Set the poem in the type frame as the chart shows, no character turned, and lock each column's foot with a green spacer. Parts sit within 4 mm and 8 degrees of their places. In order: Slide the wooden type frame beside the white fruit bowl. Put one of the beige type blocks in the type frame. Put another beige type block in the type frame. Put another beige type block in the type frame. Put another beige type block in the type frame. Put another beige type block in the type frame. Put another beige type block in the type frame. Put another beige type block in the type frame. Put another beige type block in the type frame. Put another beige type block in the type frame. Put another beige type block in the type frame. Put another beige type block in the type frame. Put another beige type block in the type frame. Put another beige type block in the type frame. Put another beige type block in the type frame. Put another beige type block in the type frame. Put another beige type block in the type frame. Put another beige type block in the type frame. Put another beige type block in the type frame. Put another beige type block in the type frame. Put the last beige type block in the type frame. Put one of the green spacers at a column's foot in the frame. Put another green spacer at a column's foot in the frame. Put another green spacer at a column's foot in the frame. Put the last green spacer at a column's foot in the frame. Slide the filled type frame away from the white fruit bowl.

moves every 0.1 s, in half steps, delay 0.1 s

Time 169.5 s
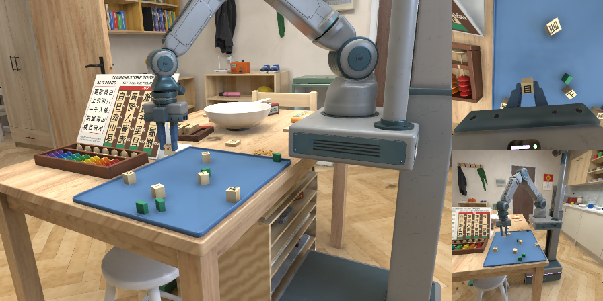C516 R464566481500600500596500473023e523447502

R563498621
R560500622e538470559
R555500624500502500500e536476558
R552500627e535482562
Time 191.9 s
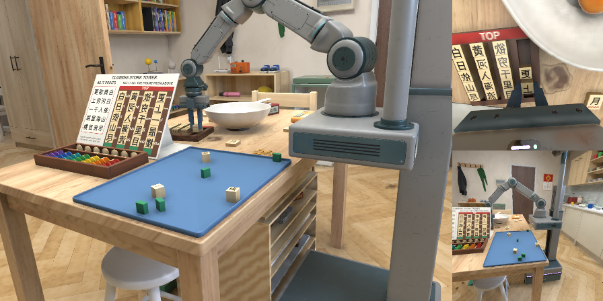C516 R471575582500600500595500468023e533459557

R501516503
R501512503
hold
hold
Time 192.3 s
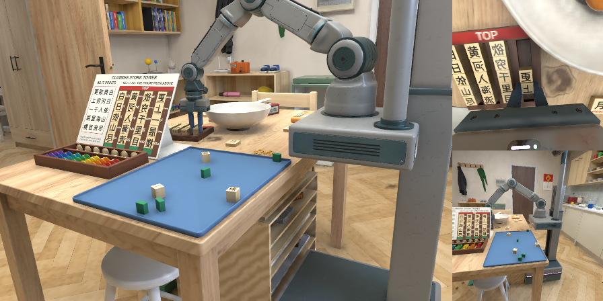C516 R471578582500600500595500468023e532461558

hold
R502502501500502500510
R502502501500502500508
R500502500500500500500
hold
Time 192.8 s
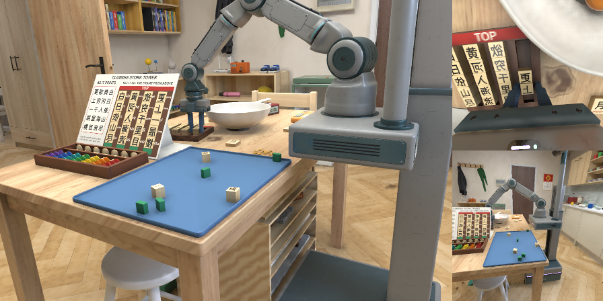C516 R471578582500600500594500467031e532461558

R500486500
R499464502
R506452494500504500500
R516454478500510500500
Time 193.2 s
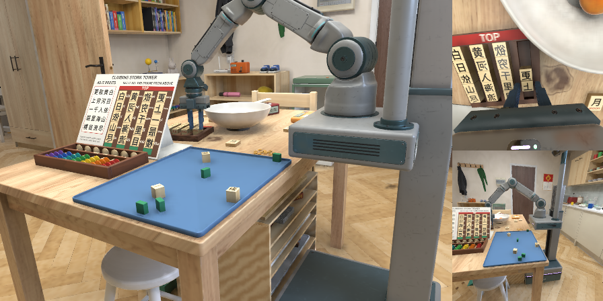C516 R471574582500600500594500467031e533459557

R530468458500520500507
R543484435500532500500
R550496410500542500500
R550500391500548500500
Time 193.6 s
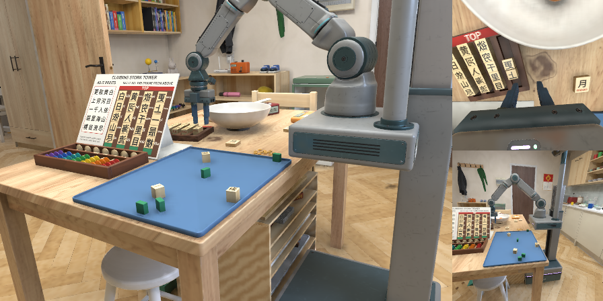C516 R478568572500600500587500451038e537450551

R544500380498552499500
R535500374498552499500
R525500371498552499500
R515498369500552500500
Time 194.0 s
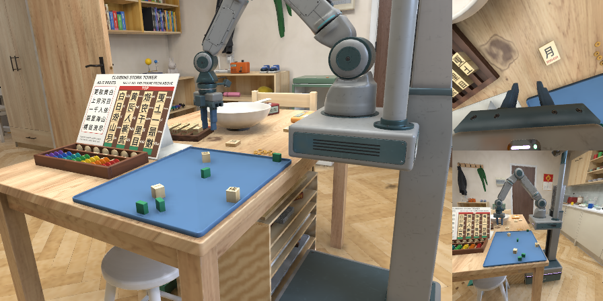C516 R487568547500600500563500423038e538440535

R505498370500554500500
R496500369498554499500
R488500368498554499500
R482500368498552499500
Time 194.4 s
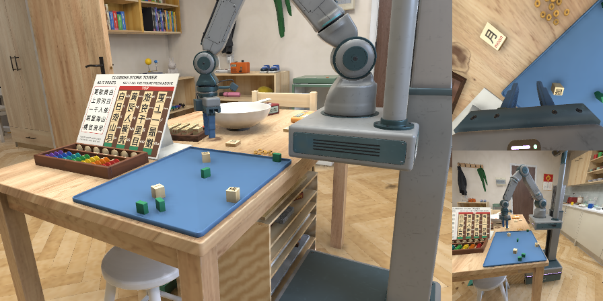C516 R488568520500600500529500404038e536436516

R476500368498552499500
R472500371498552499500
R467500373500554500500
R463500374500554500500
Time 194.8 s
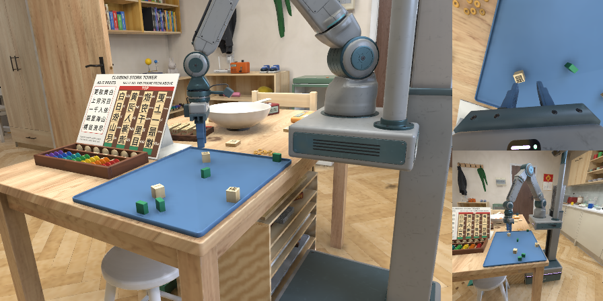C516 R482568489500600500486500401038e533438492

R458500374499552502500
R455500377499552502500
R453500379498554499500
R451504378498554499500
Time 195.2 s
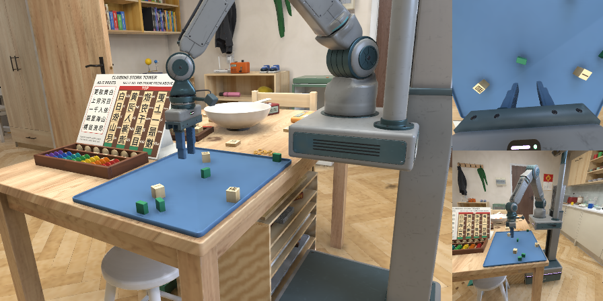C516 R473568463501600500450501413038e531445474

R450508386499550502500e491556418
R453510396499546502500e493558425
R462514418499536502500
R472516443499526502500
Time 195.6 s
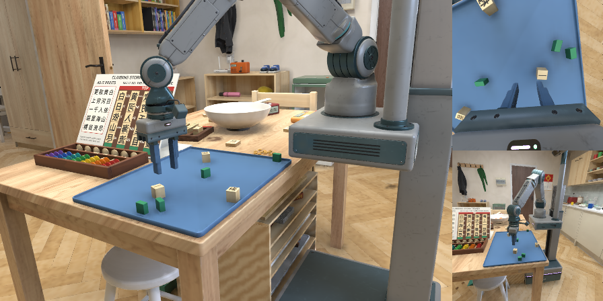C516 R464570441500600500425501434038e530457459

R483514466500516500500
hold
hold
R500498500497500501500
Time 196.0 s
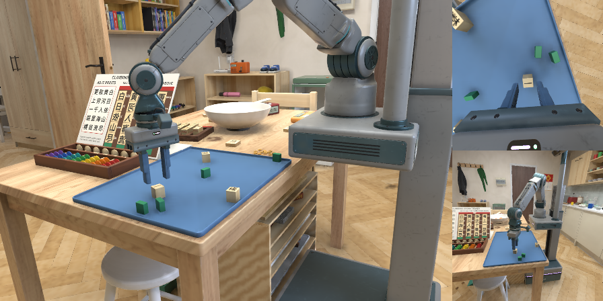C516 R461572437501600501420501440038e528461456

hold
hold
R501500503
hold
hold
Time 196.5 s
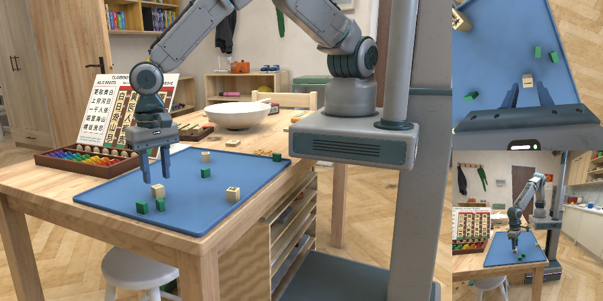C516 R461572437500600500420500440038e528460457

R499516502
R499534504500498500500
R501540504
R499530502
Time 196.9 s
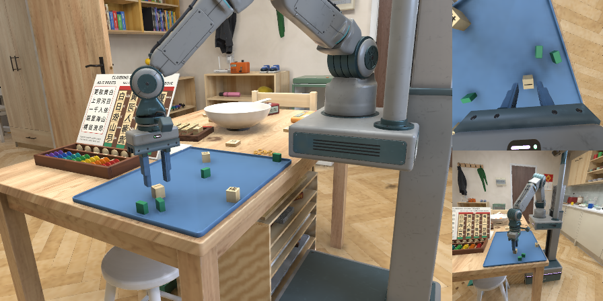C516 R461576437500600500420500440038e527462456

R502516501
R501506498
hold
hold
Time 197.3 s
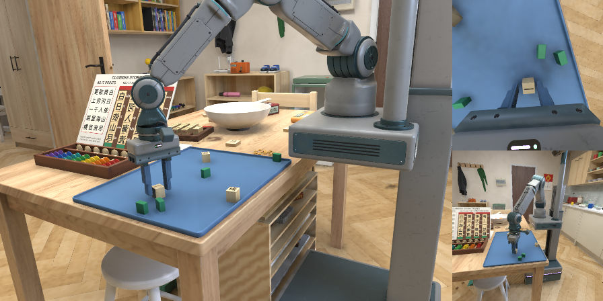C516 R461580437500600500421500439038e526465456

hold
R500498500500500500478
hold
R499500502
hold
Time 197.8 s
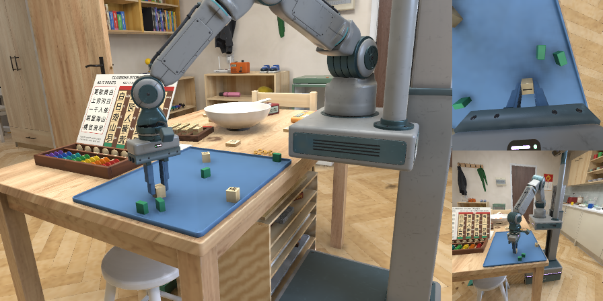C516 R461580437500600500421500439023e526465456

R500496500
R500478500
R502458501500500500490
R504448508500498500500
R507450517500494500500
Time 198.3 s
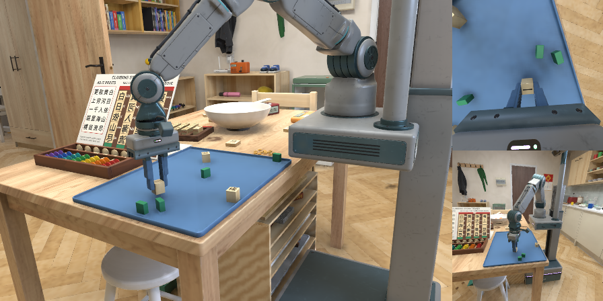C516 R461575437500600500421500439023e527462457

R513456535500484500500
R521466554500476500500
R531482579502464501500
R538494601503456499500
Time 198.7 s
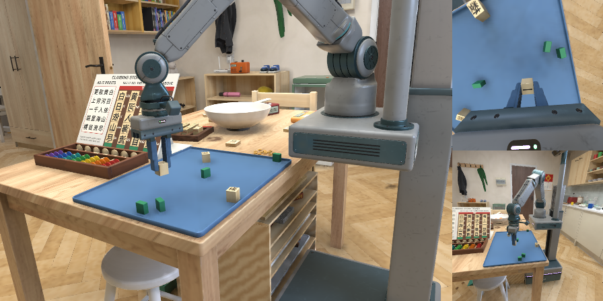C516 R464566444500600500427500431023e531453462

R544498618501450498500
R546500625501446498500
R545500629500444500500
R543500628500444500500
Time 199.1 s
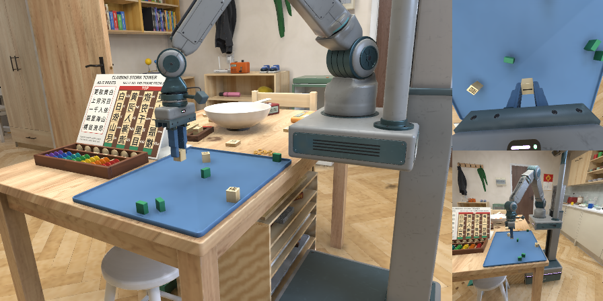C516 R472566467500600500456500410023e532443477

R542500630501444498500
R540500631503444499500
R535500632503444499500
R531498632500444500500
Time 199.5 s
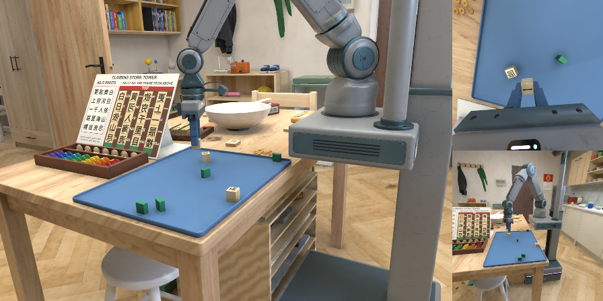C516 R481566494500600500495500400023e534437496

R528500634500444500500e514492586
R526500635502444501500
R517500634503444499500
R510498636501444498500
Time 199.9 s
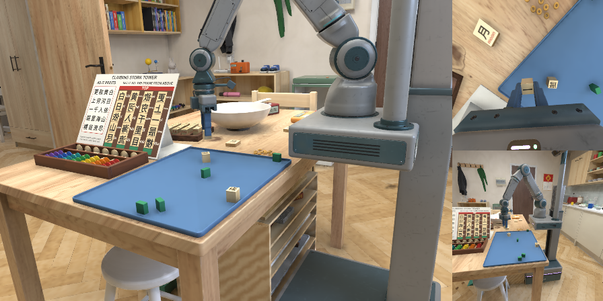C516 R487566526500600500539500408023e537435519

R500500636501444498500
R491500635502444501500
R474502631502444501500
R455504624502444501500
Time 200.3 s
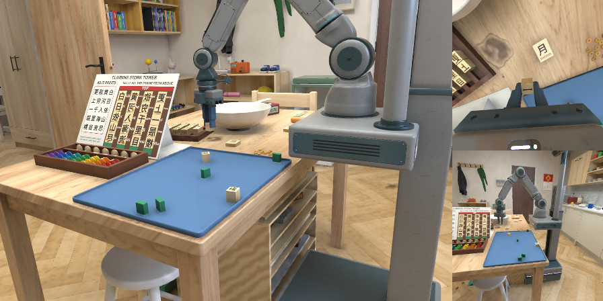C516 R486566554500600500573500431023e539440538

R439508603500448500500
R431512579500456500500
R439514550502466501500
R454514528502476501500
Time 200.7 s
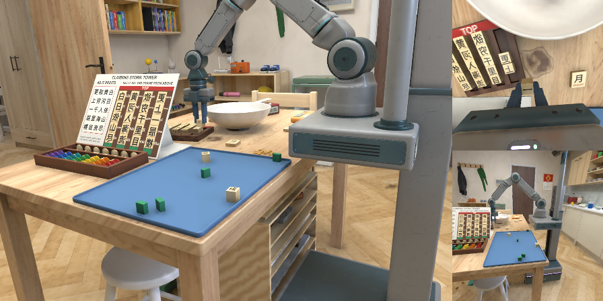C516 R475567572501600499591499458023e536450549

R477508511
R492502504
hold
hold
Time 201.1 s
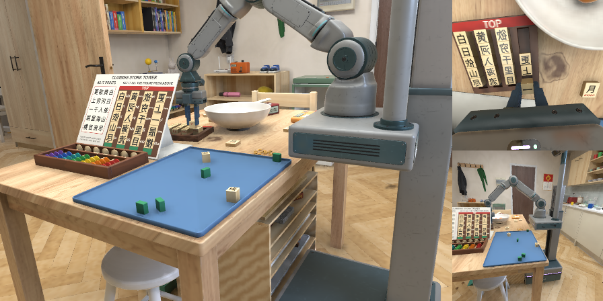C516 R469569576501600500595500468023e533455552

hold
R499512502
R501524503500502500500
R501534503
R502534501
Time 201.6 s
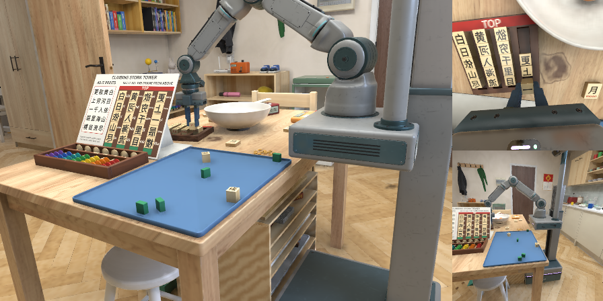C516 R469572576501600500594499467023e531457553

R502524505
R503512510
R503502514
R505500515
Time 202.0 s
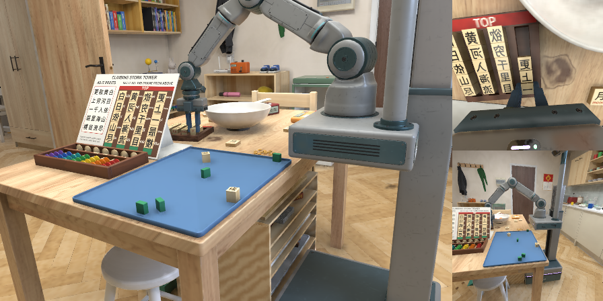C516 R469577578500600500594500467023e531460554

R505500515
R505500515
R505498515
R505498515
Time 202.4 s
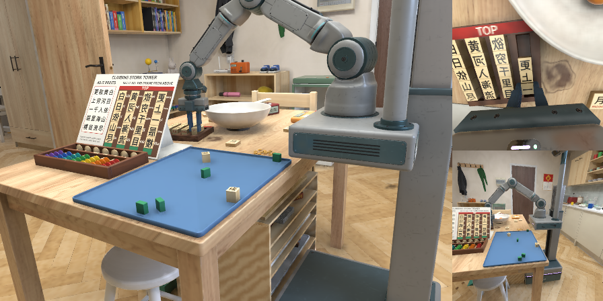C516 R470577581500600500594500467023e532460556

R505500515
R504500512
R504502508
hold
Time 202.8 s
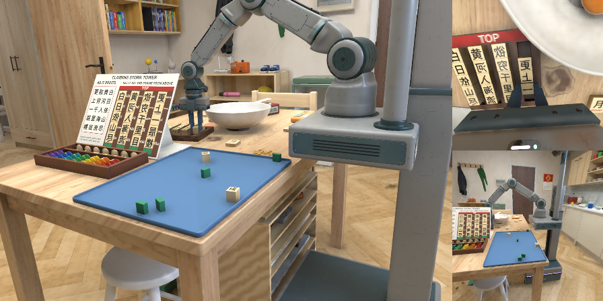C516 R471576583500600500594500467023e532460557

R500506500
R500510500
hold
hold
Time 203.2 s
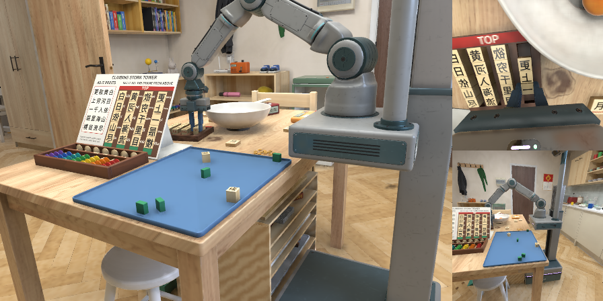C516 R471578584500600500594500467023e532461557

R500502500
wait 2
R500502500500500500510
R500502500500500500508
hold
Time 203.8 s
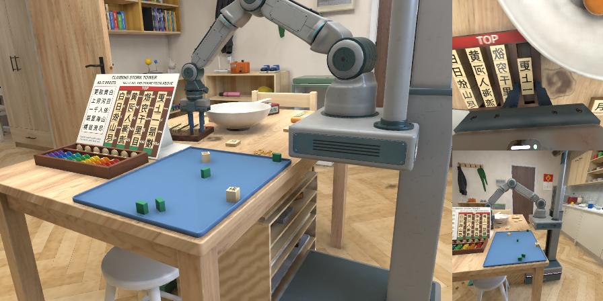C516 R471578584500600500594500467033e532461558

hold
R500486500
R499464502
R506452494500504500500
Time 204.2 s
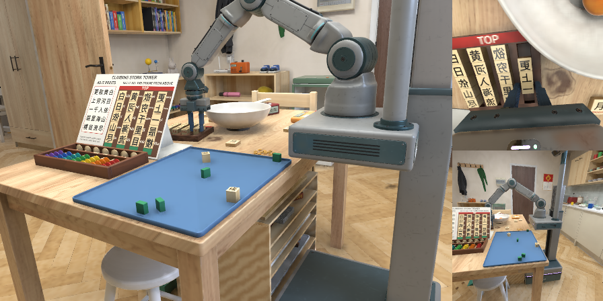C516 R471576584500600500594500467031e532461557

R516454478500510500500
R527468455500518500507
R540484430500528500500
R549496407500536500500
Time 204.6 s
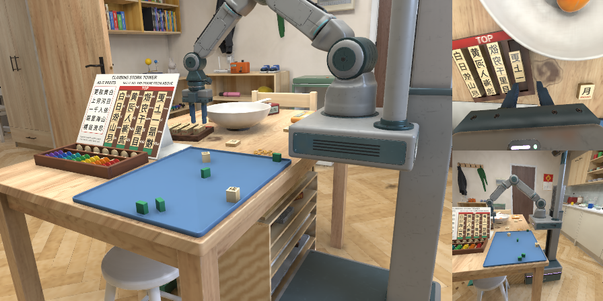C516 R475568577500600500591500458038e536453553

R551500389498542499500
R546500378498546499500
R538500371498548499500
R529500368500546500500e493466408
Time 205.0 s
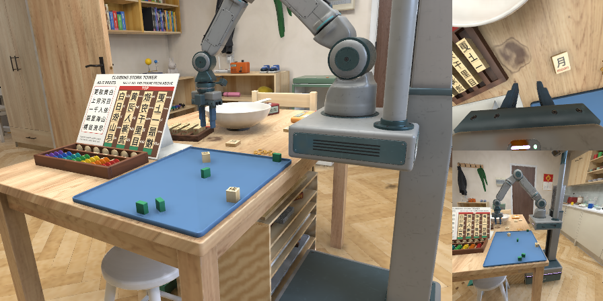C516 R486568554500600500573500432038e538442540

R519500366500546500500e492474406
R508500367498546499500e489482407
R500502366498548499500e488490410
R491506373498544499500e485498414
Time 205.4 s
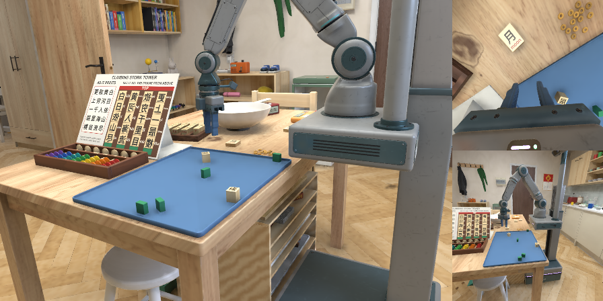C516 R489568526500600500546500411038e536436520

R484510386500540500500e482508421
R482514408500532500500
R484518433500524500500
R488514462497514501500
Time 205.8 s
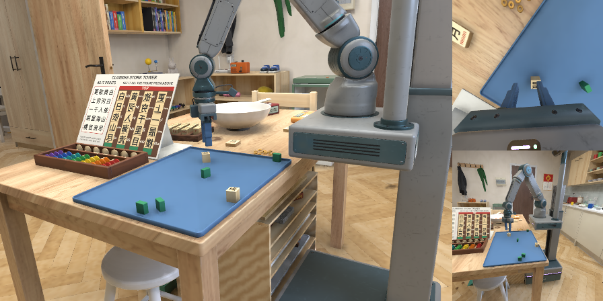C516 R486571503500600501520501402038e532438502

R495506483
R501500498500502500500
hold
hold
